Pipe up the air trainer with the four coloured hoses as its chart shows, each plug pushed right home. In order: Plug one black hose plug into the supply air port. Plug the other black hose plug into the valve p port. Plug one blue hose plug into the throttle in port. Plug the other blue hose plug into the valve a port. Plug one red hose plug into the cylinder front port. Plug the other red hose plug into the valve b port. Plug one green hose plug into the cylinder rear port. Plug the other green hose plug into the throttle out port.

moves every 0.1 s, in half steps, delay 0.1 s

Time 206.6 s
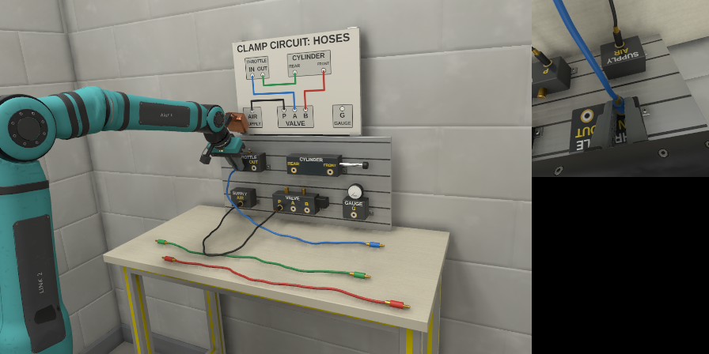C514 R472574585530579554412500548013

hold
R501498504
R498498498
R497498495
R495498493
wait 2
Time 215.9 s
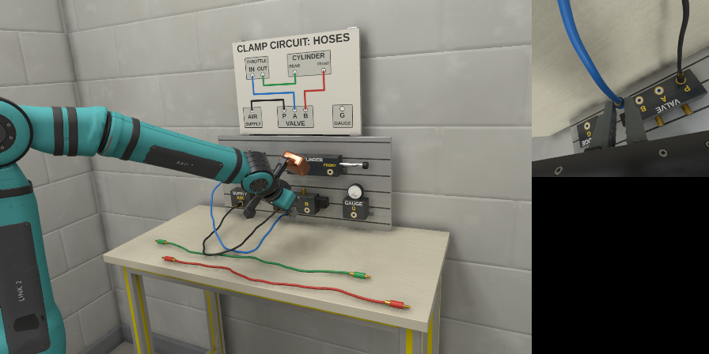C514 R511599535539569561427483566012

R470522569511472474500
R487526573509476473500
R504528572507480473500
R514526564504486478500
R516522552501492484500
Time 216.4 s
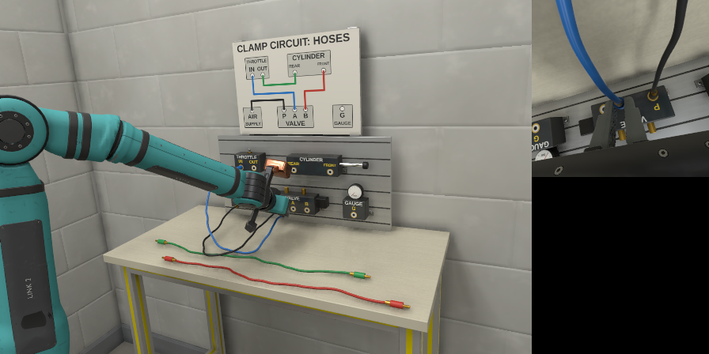C514 R507605551539556573413496549012

R510510533
R505504513501498496500
hold
R498496498
hold
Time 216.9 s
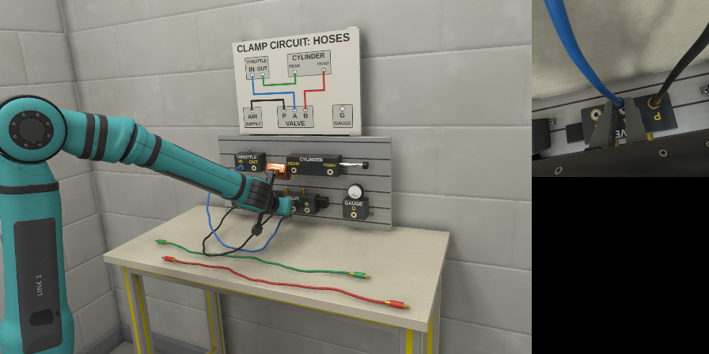C514 R510607557540553575412500547012

R498496500
R500494502
R501492504
R503490507
R502490509
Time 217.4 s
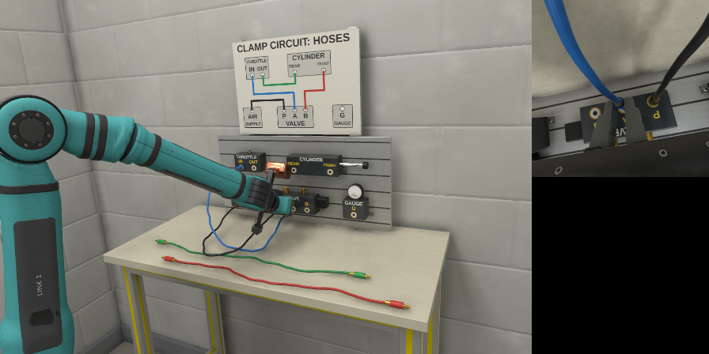C514 R510607557540553575412500547012

R504492509
R504494509
R504496509
R504498511
R504498511
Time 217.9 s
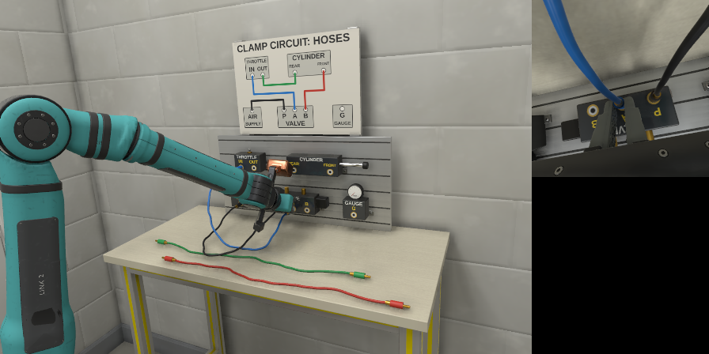C514 R511606560540554575412500547012

R504498511
R504496511
R504496513500500500500
R505496513
R505496513
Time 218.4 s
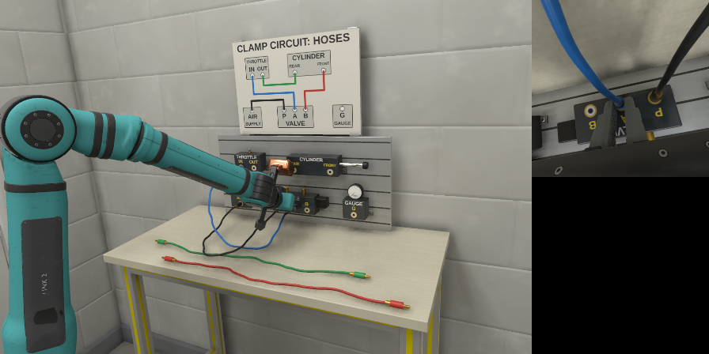C514 R512606562540554574412500547012

R507496516
R507496518
R507496518
hold
hold
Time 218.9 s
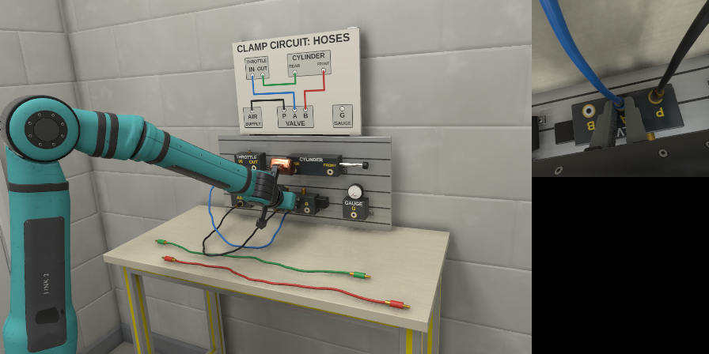C514 R513606563540555574412500547012

R501496504
R498496500
R496496497
R495496495
hold
hold
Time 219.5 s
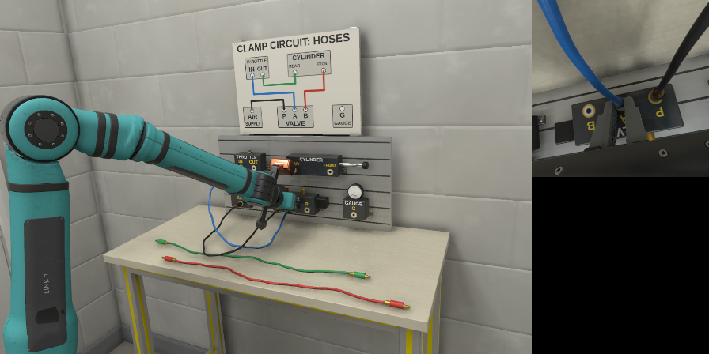C514 R513606563540554574412500547012

hold
R498496498
hold
hold
hold
R498498500
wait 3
R498498498500500500514
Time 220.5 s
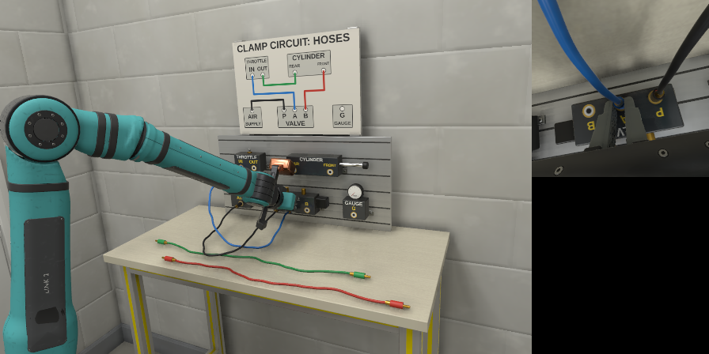C514 R513606563540554574412500547012

hold
hold
hold
R499492496
R495476483500502498500
R493460462502504500500
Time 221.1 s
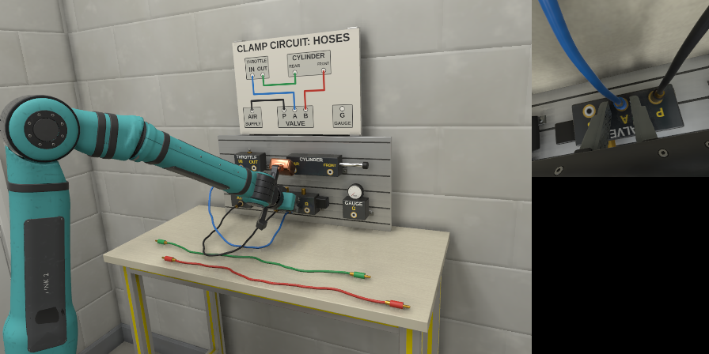C514 R513606563540554574412500547026

R499444433503510507500
R512444409504518513500
R526450391500524518500
R533462386498526520500
R540472384496530522500
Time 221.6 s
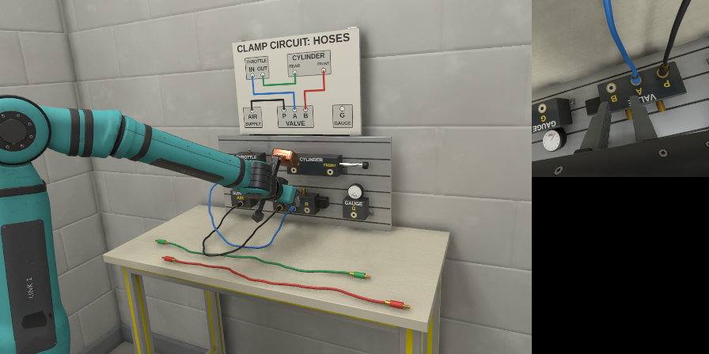C514 R514595547543555571417493555026

R542478382494534521500
R546482381492536521500
R546486383492538521500
R548490385492540519500
R547494389491540516500
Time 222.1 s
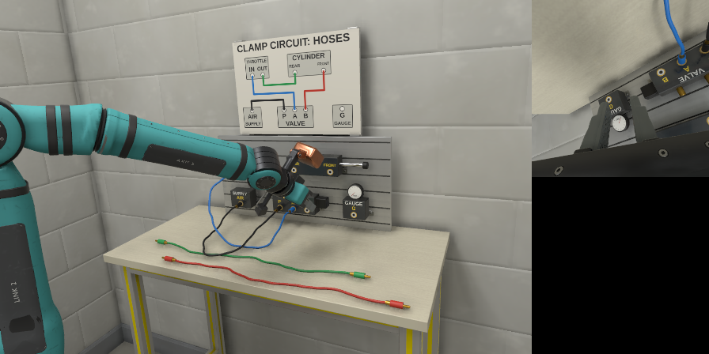C514 R524590520549566557436483575026

R546496393489540514500
R546498395489542514500
R543500396489542512500
R543502398490544510500
R542502402490542508500
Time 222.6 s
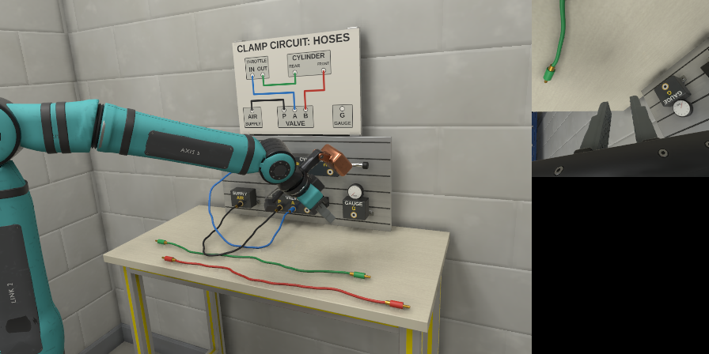C514 R535590495555575535465482592026

R542504402491544506500
R542506404491544504500
R540506404489544504500
R539508406489542502500
R539512408488542500500
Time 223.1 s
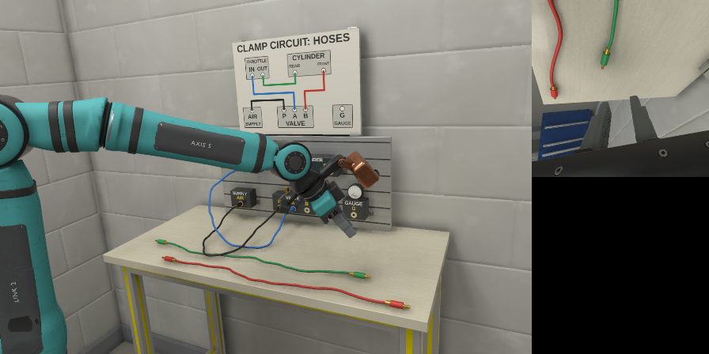C514 R544591473559580511499487599026

R539516410488544498500
R539522410488544498500
R536532411488544498500
R533540419487540495500
R522546439486532497500
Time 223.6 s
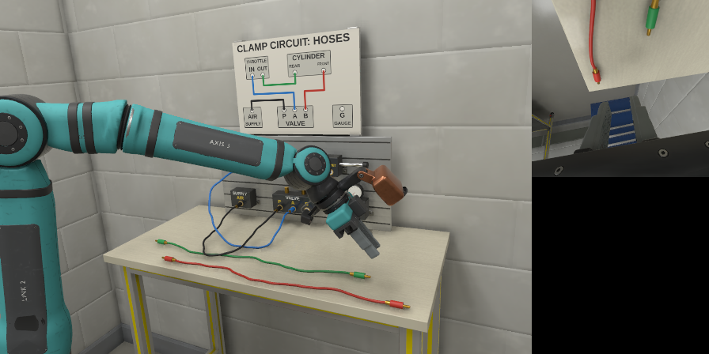C514 R553596451558580484533495594026

R514546462490522498500
R506530483
hold
hold
hold
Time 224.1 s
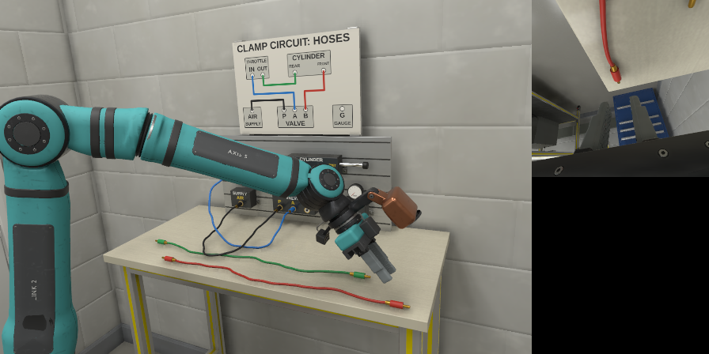C514 R557604443556578470547499588026

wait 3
R498496502
hold
hold
R496498501
hold
hold
R500500500
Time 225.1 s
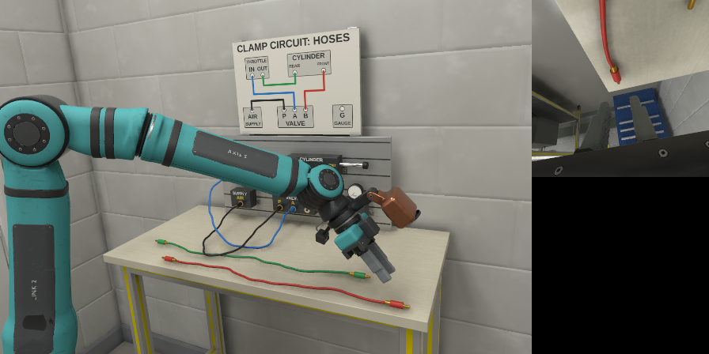C514 R557604443556578470547500588026

R505522495
R512546490498502502500
R515562489
R514562491
R507548493
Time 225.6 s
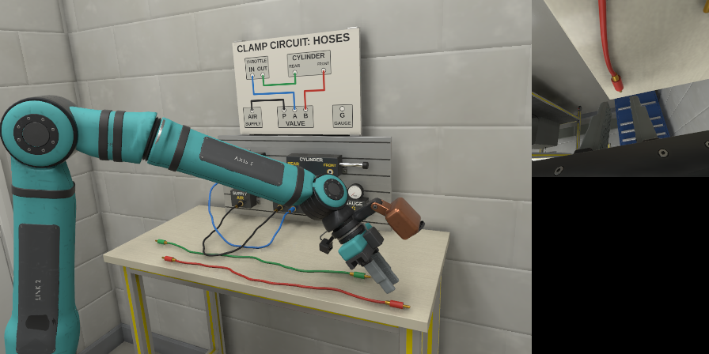C514 R559612442555578469548501588026

R503534496
R498518500
R498506500
hold
hold
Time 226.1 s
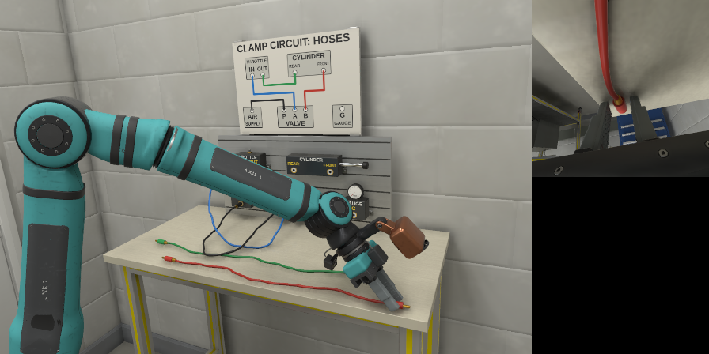C514 R560620441555578469548501588026

R498496500500500500474
hold
hold
hold
R498484502500498498500
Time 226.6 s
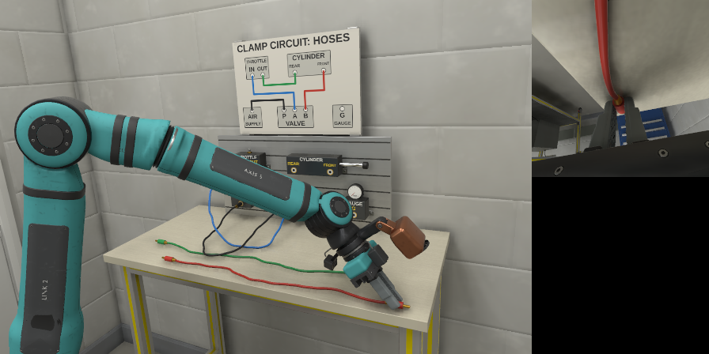C514 R560620441555578469548501588012

R497462504501498496500
R495432513501492494500
R491404527500482498500
R485390546500472500500
R481388564501466504500
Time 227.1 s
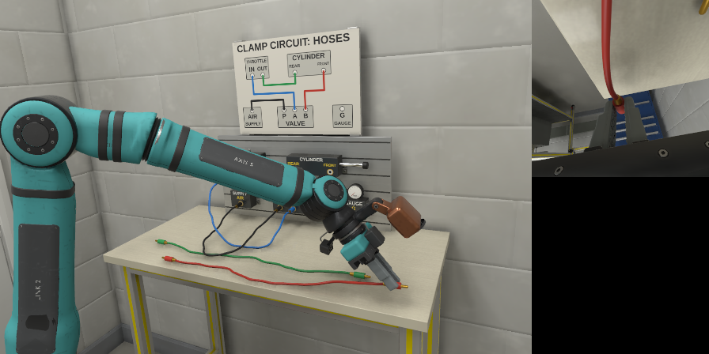C514 R560607444558577473542500591012

R476404579501460506500
R474418591501458506500
R468432598501456506500
R468442600501456506500
R467452602501454506500
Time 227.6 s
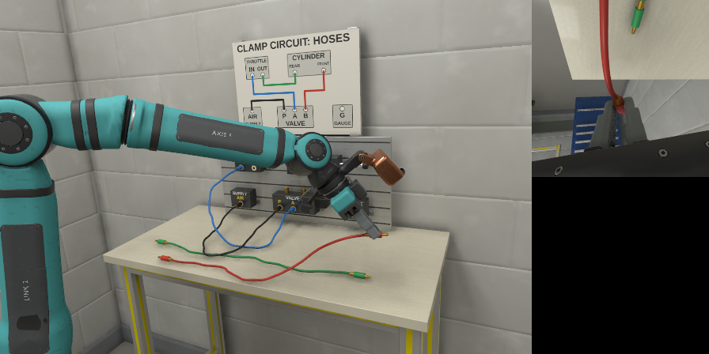C514 R553586466560580494507502600012

R468460600501454506500
R467466602501454506500
R468470600501456504500
R469474602501456504500
R470476600502454502500
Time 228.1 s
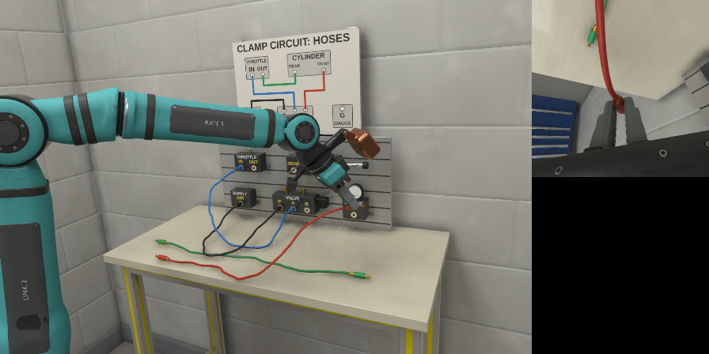C514 R547578489555582514472502596012

R470478600504454503500
R470482598504454501500
R472484598504454501500
R474486599504454499500
R476490599504456499500
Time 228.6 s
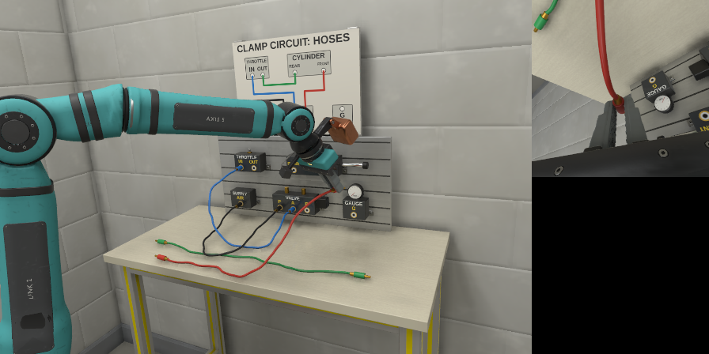C514 R540574512546582534439501579012

R478492600507456497500
R484494601507456497500
R488496602509456496500
R497500595507460495500
R504504580507470497500
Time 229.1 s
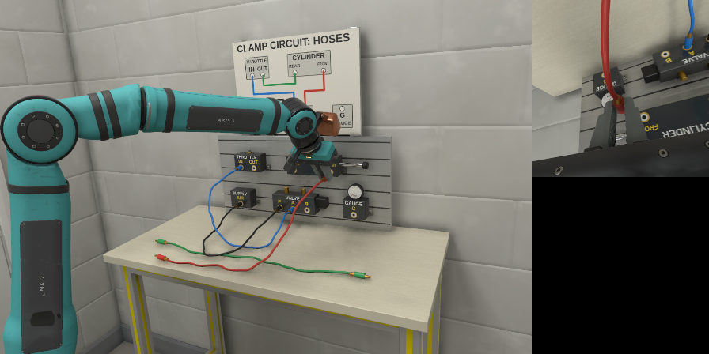C514 R537573533535579550418500557012

R507506555504482499500
R505504527502492500500
hold
hold
hold
hold
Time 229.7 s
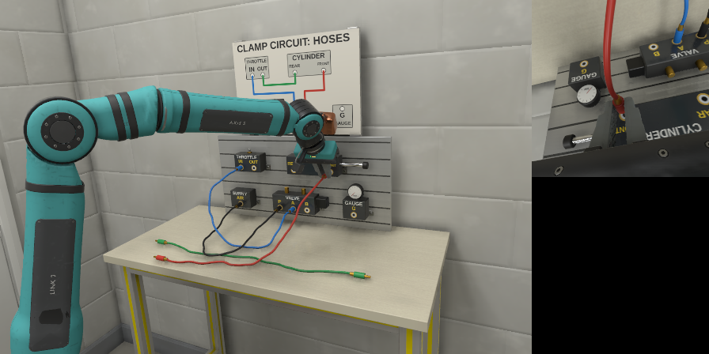C514 R539574542529578555412500547012

R499498504
R500496508498500502500
R502496511
R504496511498500502500
R504498511
R504498511
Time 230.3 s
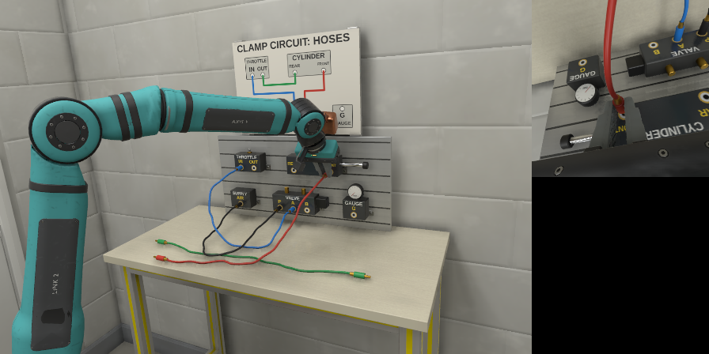C514 R540574544529579554412500547012

R504498511
R504496511
R504496511
R505498513
R505498513
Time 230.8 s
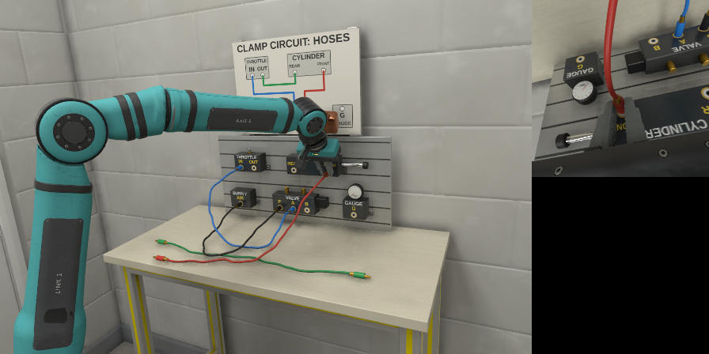C514 R541574546528579554412500547012

R505498513
R507498516
R507498518
R507498516
hold
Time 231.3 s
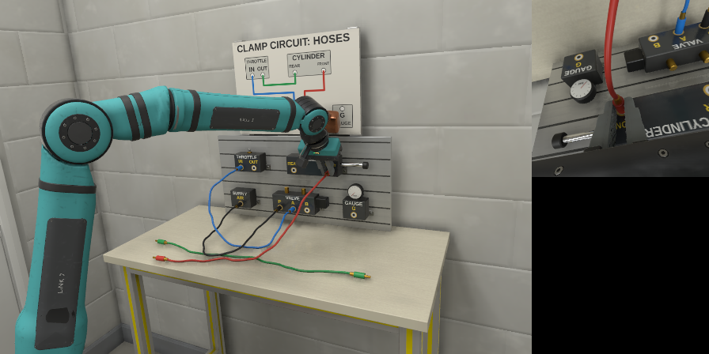C514 R542574548528580553412499547012

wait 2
R501498504
R500498500
R496498497
R497498495
hold
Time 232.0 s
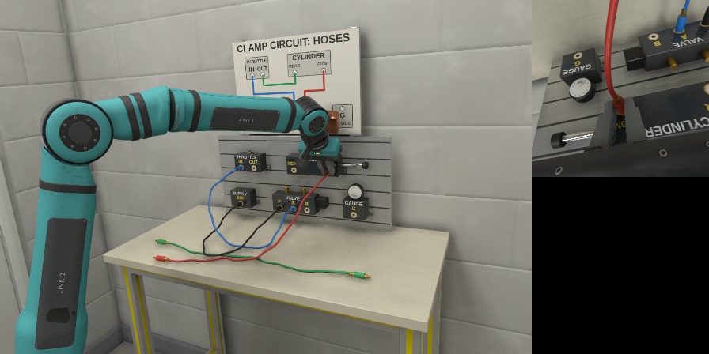C514 R542574548528579554412499547012

hold
R495498497
hold
hold
R498496498500500500500
hold
hold
hold
R498498500
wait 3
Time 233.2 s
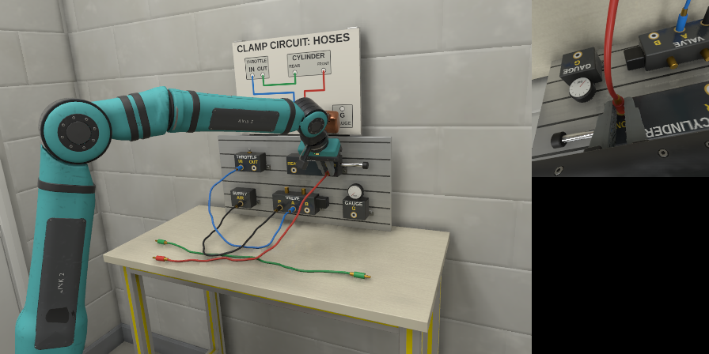C514 R542574548529579555412500547012

R498498500500500500514
hold
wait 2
R495492495
R485478485498498498500
R467462471499494496500
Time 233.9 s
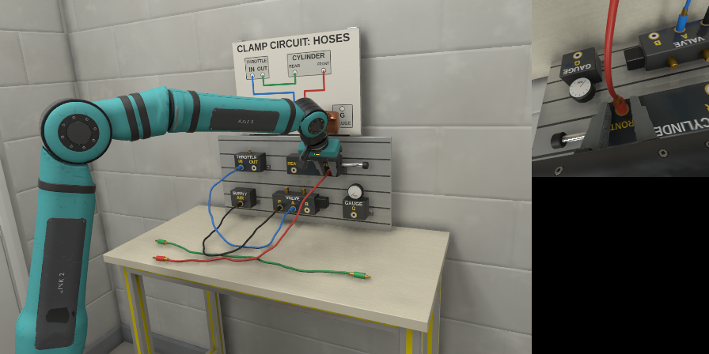C514 R542574548529579555412500547026

R433456460495482495500
R405462454493470495500
R387478455491460496500
R380492459492456498500
R381506464492454500500
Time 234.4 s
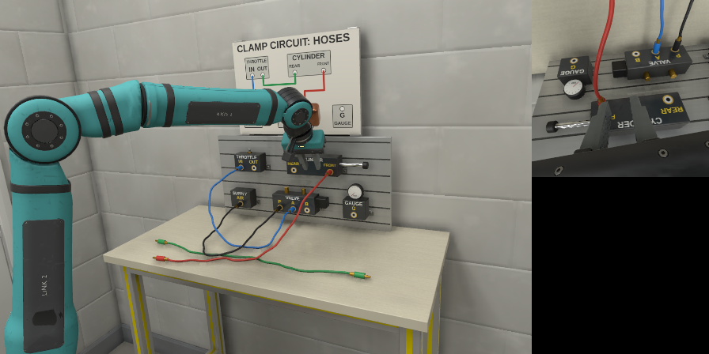C514 R526567540523580556405505532026

R380512468494454501500
R382518470493454503500
R381520472495454503500
R385524473497454504500
R387526473499454504500
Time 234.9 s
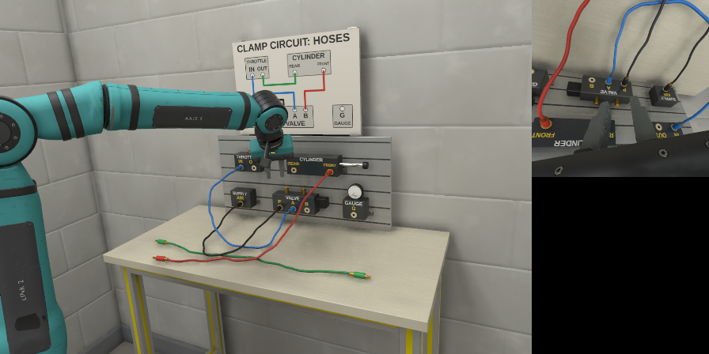C514 R496570532500583556400506493026

R387526473501454506500
R389528476501454506500
R391528476503454507500
R393532476505454507500
R393532476506454509500
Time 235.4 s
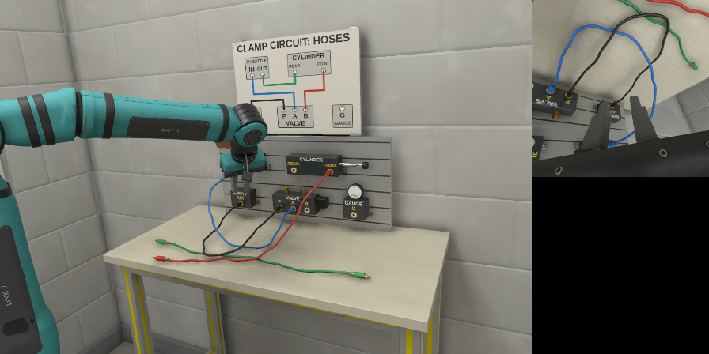C514 R474576527480582554408503461026

R395534477506454509500
R398534478508456510500
R400536478510456512500
R402538478511456515500
R404540479511458515500
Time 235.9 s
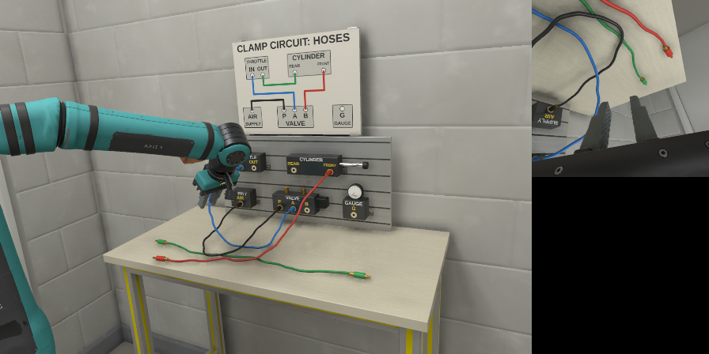C514 R450584522457577548427502432026

R407544477513458517500
R411546478513460519500
R418554480512462523500
R428556482509464524500
R448556485507472524500
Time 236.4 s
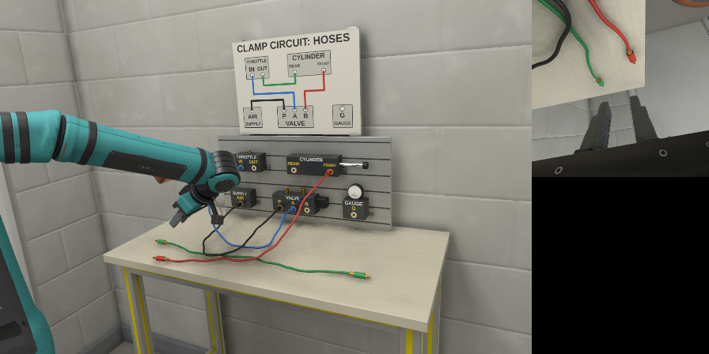C514 R429595517434565537452502412026

R467546491504482519500
R485528495502490513500
hold
hold
R498500500
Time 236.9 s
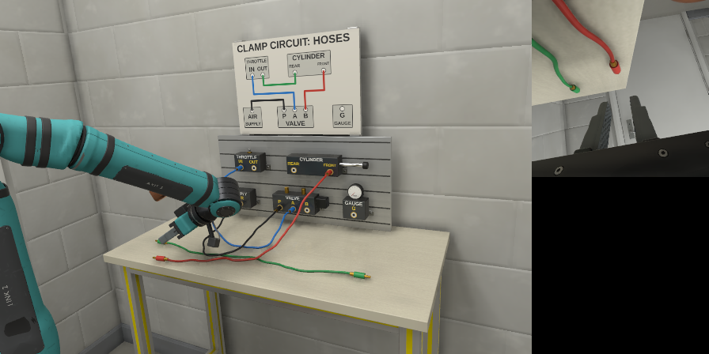C514 R422604515421554530465500406026

hold
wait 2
R498498498
R501500496
hold
hold
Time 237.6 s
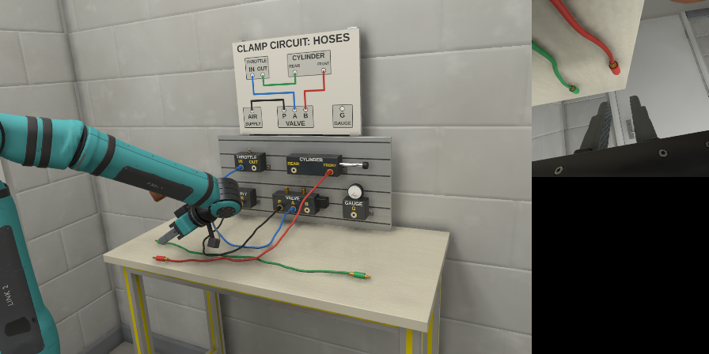C514 R422605515421554529465500406026

R498498500
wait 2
R489512502
R478534506
R472554509500498500500
R474560507
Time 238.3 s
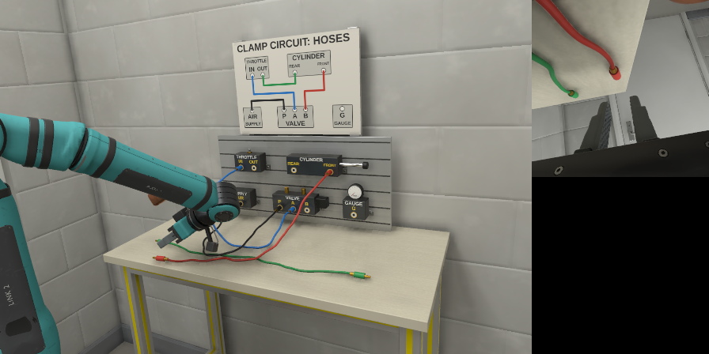C514 R420608516421554529465500406026

R483554505
R489542502
R494526501
hold
hold
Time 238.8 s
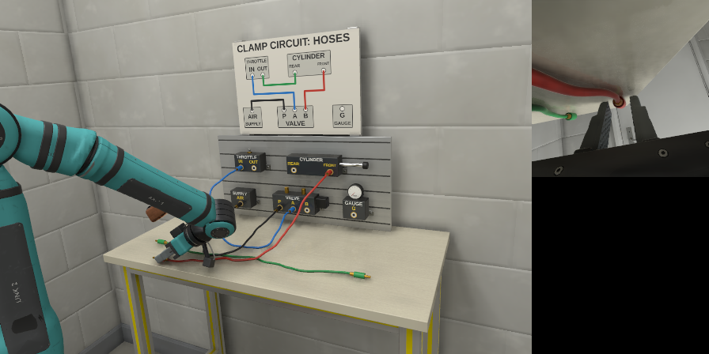C514 R417619517421554528466500406026

R500498498500500500474
hold
hold
hold
hold
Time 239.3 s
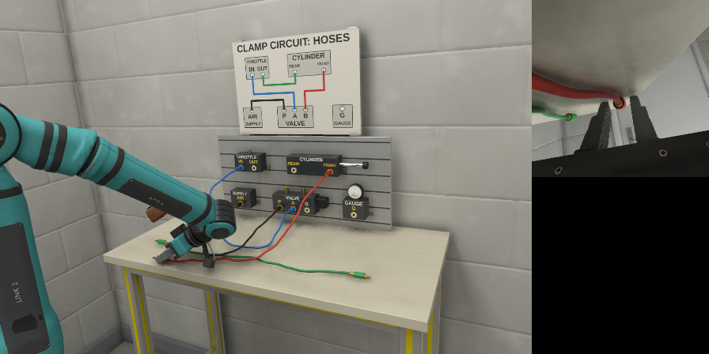C514 R417619517421554528466500406025

hold
hold
R500486500503502496500
R502466500506504489500
R507444504511512484500
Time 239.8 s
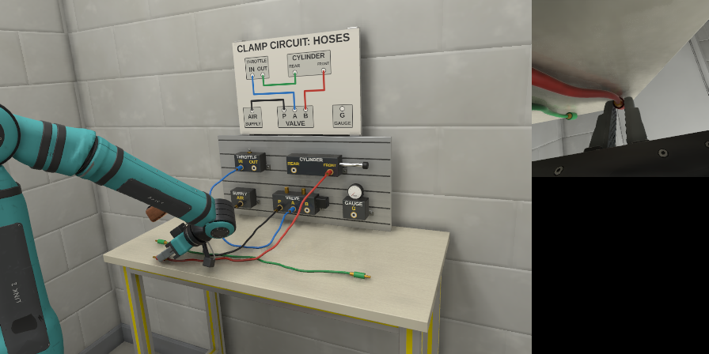C514 R417618517422555529466501406013

R515430505515520478500
R525426507515528476500
R533428507515534476500
R541432508514536480500
R551436510516538483500
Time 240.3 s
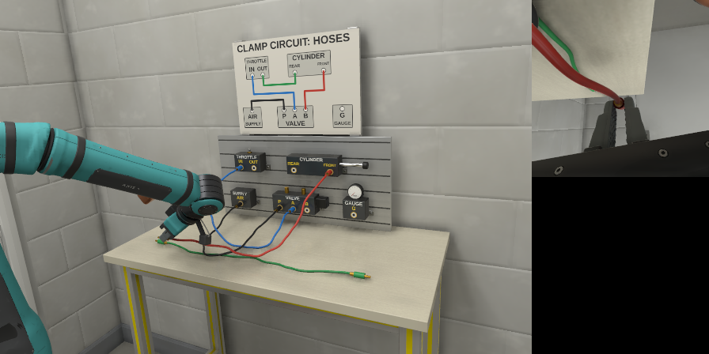C514 R422603519439563549450517415013

R559442510513540486500
R567448509513542488500
R576454509510542492500
R582460508509542494500
R588466509509544496500
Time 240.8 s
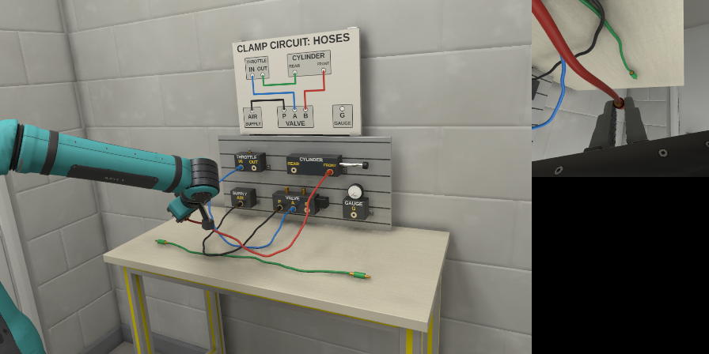C514 R437590521464562570429530437013

R592472508509544498500
R596478511508544502500
R600484512507544504500
R601488514509544506500
R605494515509544508500
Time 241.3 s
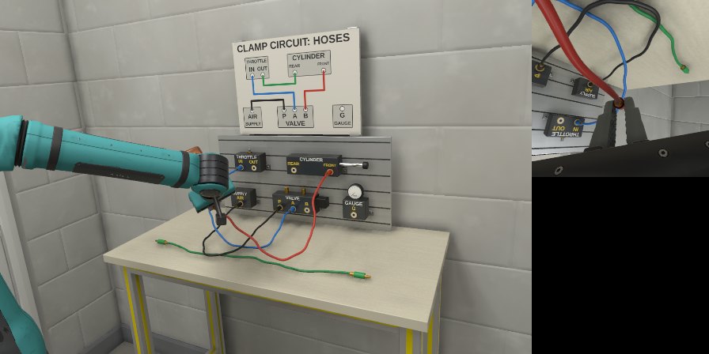C514 R459585523490557581411532466013

R607502517509542508500
R608508520506542509500
R609514524506542511500
R609518528507542514500
R607526534507542514500
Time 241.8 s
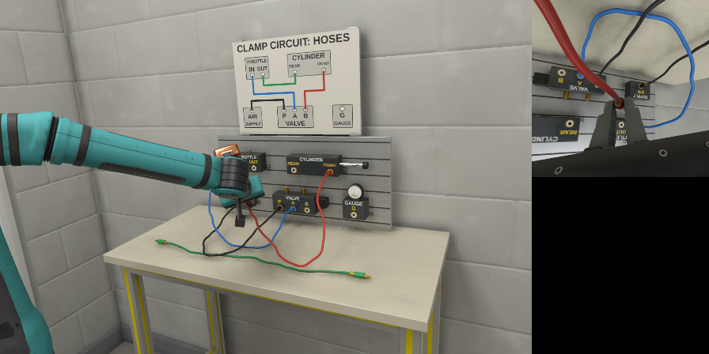C514 R487587529515552584403523502013

R604532539507540516500
R601542547507540518500
R595552554507540518500
R587560562505538517500
R578566569504538519500
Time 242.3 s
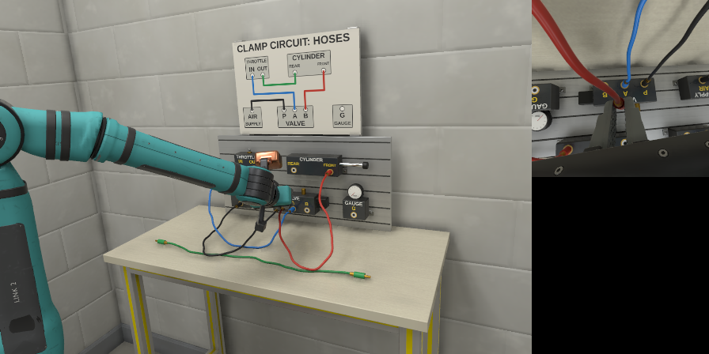C514 R508595538531551580405510531013

R562562566503530517500
R544552556502520513500
R524534535
R509516518
hold
